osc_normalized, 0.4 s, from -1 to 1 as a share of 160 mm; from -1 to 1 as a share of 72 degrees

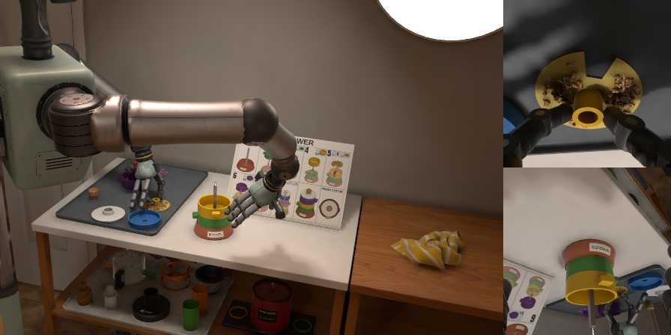R 604 -84 168, -4 54 -84, -100 -7 0, 126, tips 0 -75 145, 23 74 147, 0 74 147, -23 74 147. L 488 366 33, 15 -27 -95, 87 48 0, 24, tips 0 22 145, 23 -101 130, 0 -19 146, -23 -102 129. Base. Camera -217 -1292 937, 51 76 -39, 84 -53 6

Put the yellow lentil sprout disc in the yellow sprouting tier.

[0.000, 0.000, 0.000, 0.000, 0.000, 0.000, -1.00, 0.000, 0.000, 0.000, 0.000, 0.000, 0.000, 0.000, 0.000, 0.000, 0.000, 0.000, 0.000, 0.000, 0.000, 0.000, 0.000, 0.000, 0.000, 0.93, 0.000, -0.069, -0.021, 0.000, 0.034, 0.032, 0.000, 0.097, -0.032, 0.000, 0.032, 0.024, 0.000, 0.000, 0.000]
